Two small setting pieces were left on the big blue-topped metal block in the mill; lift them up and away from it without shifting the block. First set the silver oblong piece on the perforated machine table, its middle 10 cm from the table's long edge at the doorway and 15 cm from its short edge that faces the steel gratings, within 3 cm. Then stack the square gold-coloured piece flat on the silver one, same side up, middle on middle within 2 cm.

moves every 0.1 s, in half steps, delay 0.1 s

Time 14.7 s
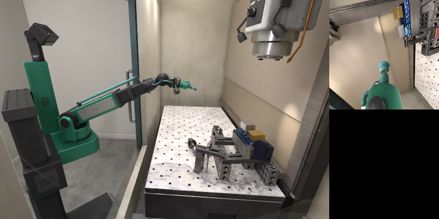C520 R546552473595529491471596502040e476548479

R541560498503500537500
R541556498503502537500
R539554498502502539500
R539550498502500539500
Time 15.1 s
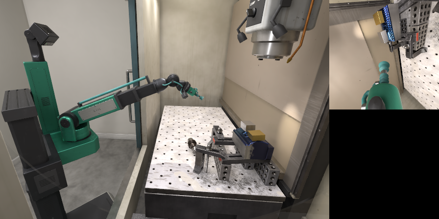C520 R555565473583554491446584504040e490548479

R541546498501500537500
R545542497501502537500
R549540497501502537500
R555538496501502537500
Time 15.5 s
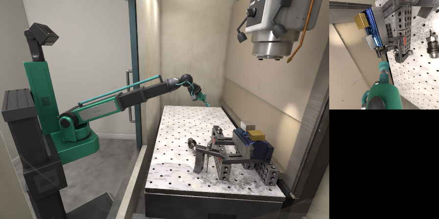C520 R565575472564576491424565505040e507547478

R559532495501502537500
R568526496501502537500
R580522494499502538500
R594518492499502538500
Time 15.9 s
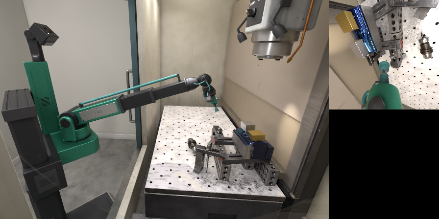C520 R578582471540591491409541507040e532546477

R604510491498502534500
R606504493499502530500
R606500493499502525500
R605500493500500519500
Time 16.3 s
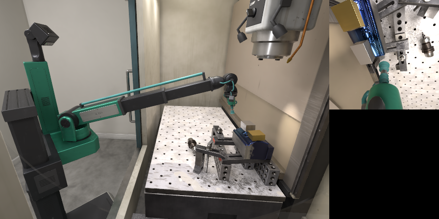C520 R601584470517598489402517508040e565544476

R596504494500500515500
R572512495501500510500
R544520495500500506500
R520516496
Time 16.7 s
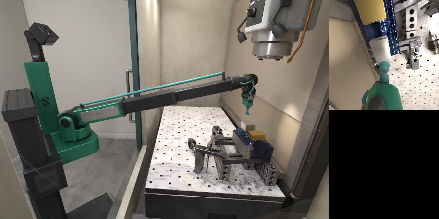C520 R620586468506599489401507508040e591544475

R504506499500500500500
hold
R500500500
R502500499500500500460
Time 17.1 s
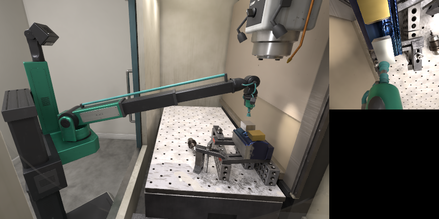C520 R621588468506599489401506508040e594546475

R499506498
R498514492
R497526489
R497536489
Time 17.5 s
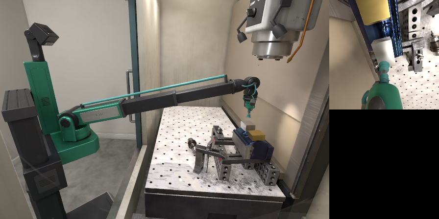C520 R621590467506599489401506508000e594547474

R498534492
R500524494
R501516498
R502514499
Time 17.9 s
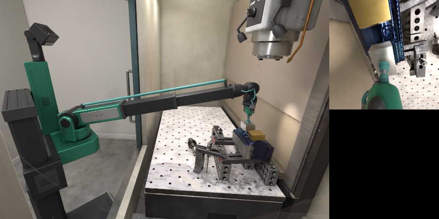C520 R620597465505599489401506508000e593553472

R500508500
hold
R500508500
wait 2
R500508500
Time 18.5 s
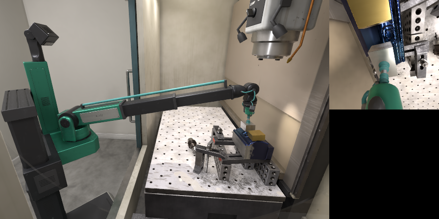C520 R620597465506599489401507508000e593554472

R500504500
R500496500
R500486500
R500472500
R498460501
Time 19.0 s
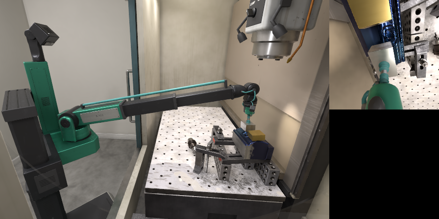C520 R621597465505599489401506508000e593553472

R499450502
R501454502
R500466500
R500478500
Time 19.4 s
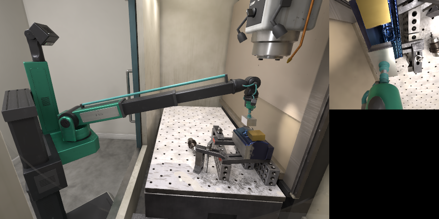C520 R621588465505599489401506508000e594545472

hold
R498496501
hold
hold
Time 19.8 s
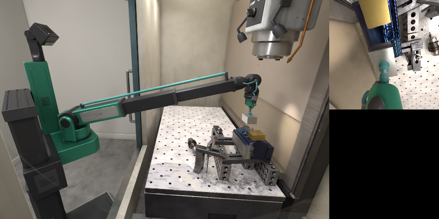C520 R621585465505599489401506508000e594543472

R491498499
R480498496
R460500493
R443502490
R423506486
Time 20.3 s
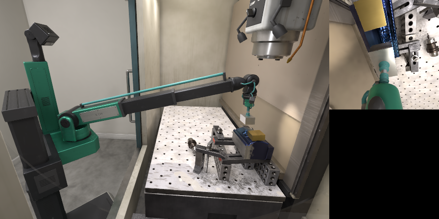C520 R616586464506599489401506508000e589544471

R409508484
R398508481
R394508480502500501500
R394510480
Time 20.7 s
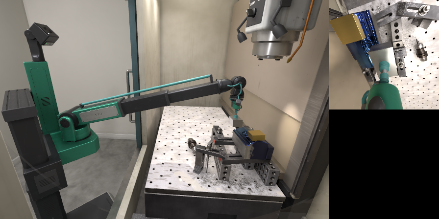C520 R597588461506599489401507508000e570546468

R396510481502500501500
R397508483503500503500
R394508480503500503500
R396508480504500501500
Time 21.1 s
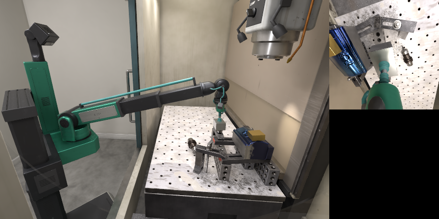C520 R573591456504600492400505508000e547549464

R394510480504500501500
R392512481503500503500
R396514481503500503500
R398522481505500503500
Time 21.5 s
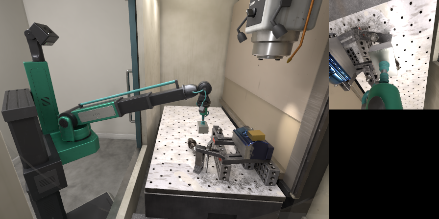C520 R550594452503600494400504508000e525552459

R398530481
R405540483503500503500
R409552484503500503500
R418564483502500501500
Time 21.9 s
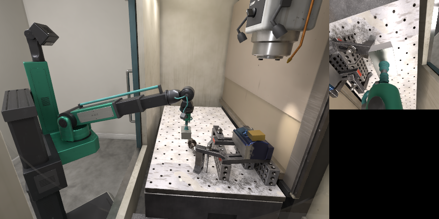C520 R528601448501600497400502508000e504559455

R426572485502500501500
R436582488
R450588492502500501500
R462596493
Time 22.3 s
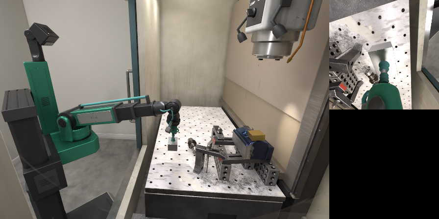C520 R512617445500600499400500508000e488574452

R474598496
R483592499
R491582499
R498564499
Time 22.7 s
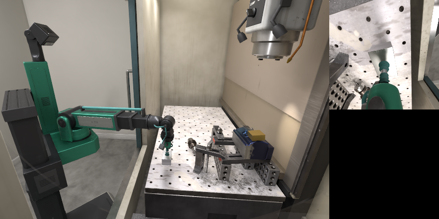C520 R505639444500600500400500508000e481592451

R500544500
R498528501
R498520501
R500508500
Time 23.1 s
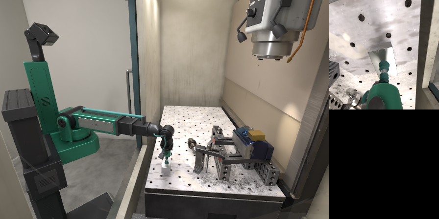C520 R505651443500600500400500508000e481602451

hold
hold
R500504500500500500530
hold
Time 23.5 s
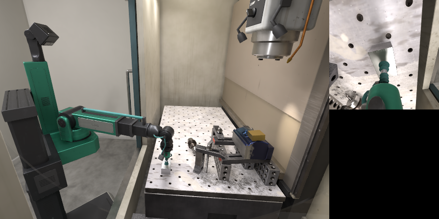C520 R504652443500600500400500508000e481603451

hold
hold
hold
hold
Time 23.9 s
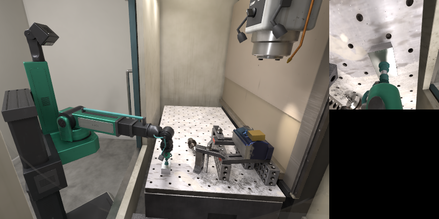C520 R505653443500600500400500508040e481604451

R501498502
R501492502
R500482500
R500462500
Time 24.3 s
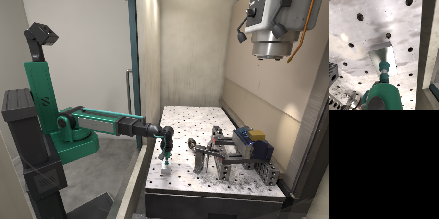C520 R505651444500600500400500508040e481603451

R502440499
R504418499
R508402500
R516396499
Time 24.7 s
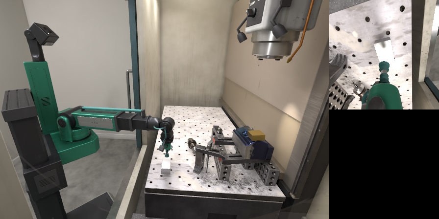C520 R505636443500600500400500508040e481592451

R527394498499500498500
R537402499
R548404498498500499500
R561410496498500499500
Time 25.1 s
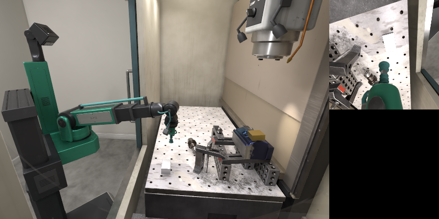C520 R512614443501600500400501508040e486573450

R572418497499500496500
R582430496499500496500
R591442495497500497500
R597454496497500497500
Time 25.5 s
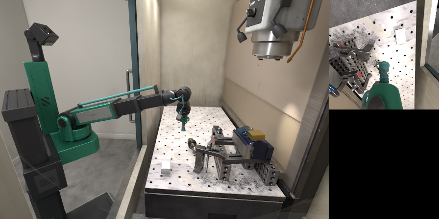C520 R528597442503600498400504508040e501557449

R601462494496500495500
R603470494
R607478495499500496500
R607488495498500494500
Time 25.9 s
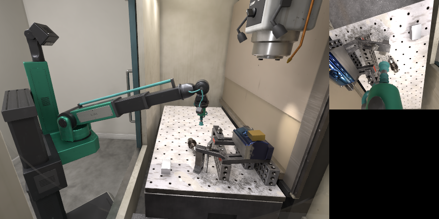C520 R551589441506600496401506508040e522549449

R609490494496500495500
R607492495497500497500
R607494495499500496500
R607496495499500496500
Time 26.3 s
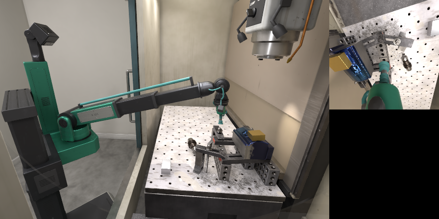C520 R575587440509599494401509508040e544546448

R607494495499500496500
R609494494
R607494495498500499500
R601498494
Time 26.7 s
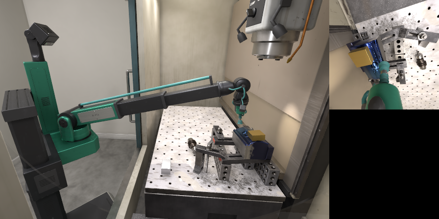C520 R599586438511599493401511508040e567544446

R584504495499500498500
R560512496
R535516498
R514510498
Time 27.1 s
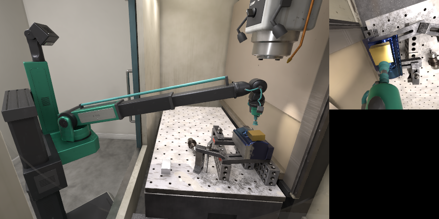C520 R615587438511599493401512508040e585545446

hold
hold
hold
R500510500500500500460
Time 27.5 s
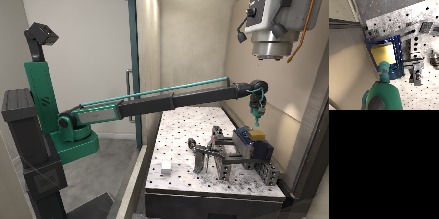C520 R616588437512599493401512508040e587546445

R502522499
R504532499
R503536497
R501532498
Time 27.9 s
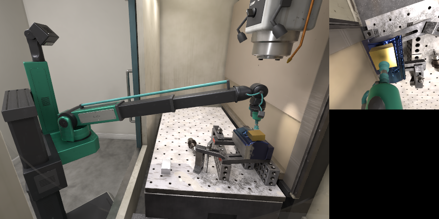C520 R617593437512599493401512508000e587550445

R502522499
R502514499
R502512499
R502508499
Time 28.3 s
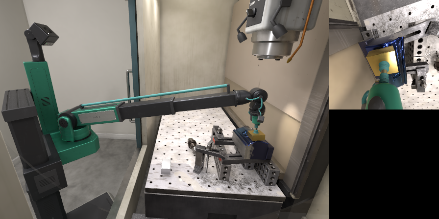C520 R617598437512599493401512508000e588555445

hold
hold
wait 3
R502500499
R502492499
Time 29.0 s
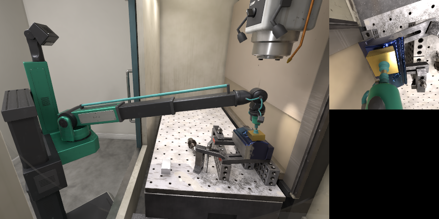C520 R617598437512599493401512508000e588555445

R502480499
R500466500
R496452501
R496440501
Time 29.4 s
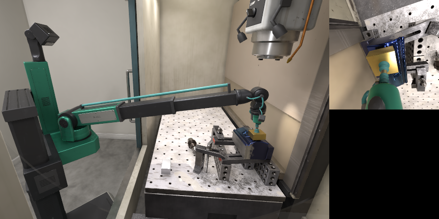C520 R618596437511599493401512508000e588552445

R498448501
R498464501
R498480501
hold
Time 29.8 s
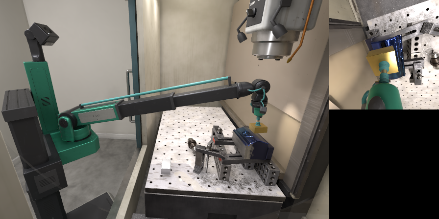C520 R618586437511599493401512508000e588544445

hold
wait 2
R496490501
hold
hold
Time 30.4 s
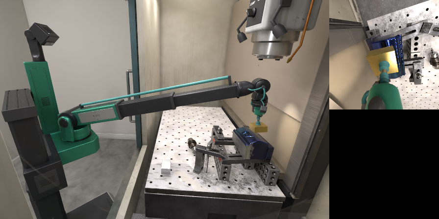C520 R617586437511599493401512508000e588544445

hold
R485494500
R469496501
R449498503
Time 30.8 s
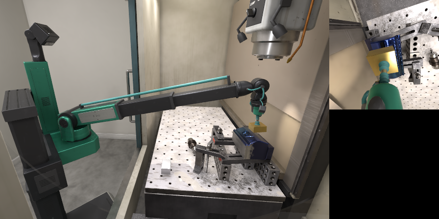C520 R616586437511599493401512508000e587544445

R433502506
R414504507
R400506508
R394506507501500502500
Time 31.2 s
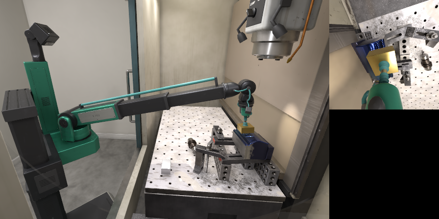C520 R599588438511599493401512508000e573546446

R394508507503500503500
R394508507503500503500
R394508507501500504500
R391508506501500504500
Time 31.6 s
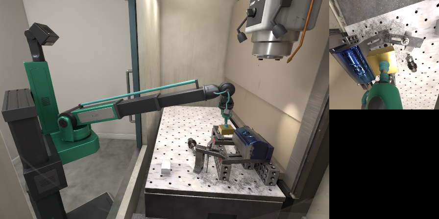C520 R576591439509599494401510508000e550549447

R393506505503500503500
R391508506504502505500
R392508508504502505500
R392512508504500505500
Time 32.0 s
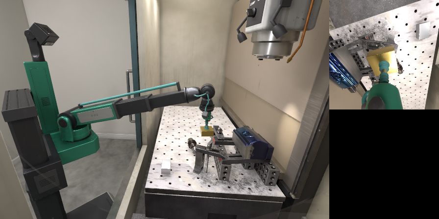C520 R552594441506600496401506509000e528552448

R394518507
R399526506501500504500
R402534507502500506500
R406544506
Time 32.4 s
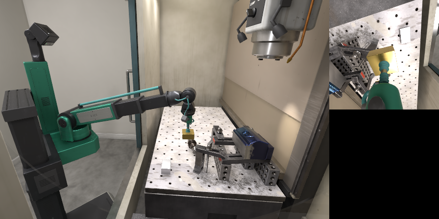C520 R529601442503600498400503509000e507558449

R412554506503500503500
R422564505
R434576503
R451584503501500502500
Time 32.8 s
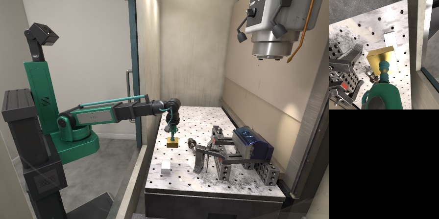C520 R510615443501600500400501509000e488570450

R463590503
R478584503
R488570502
R496552501
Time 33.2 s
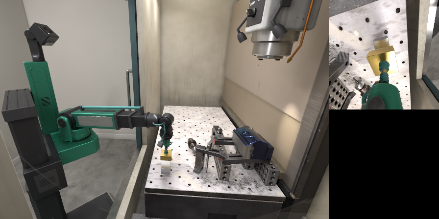C520 R503635444500600500400500509000e480588451

R498536501
R500522500
R498510501
R498502501
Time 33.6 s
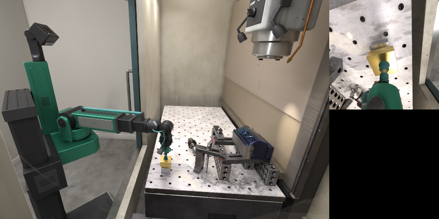C520 R503644444500600500400500509000e479596451

hold
hold
R500502500500500500530
hold
hold
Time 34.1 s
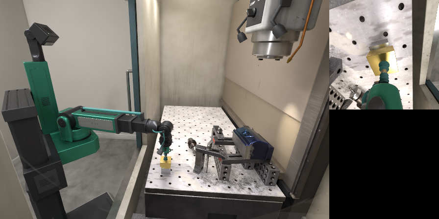C520 R503645444500600500400500509000e479597451

hold
hold
hold
R501496502
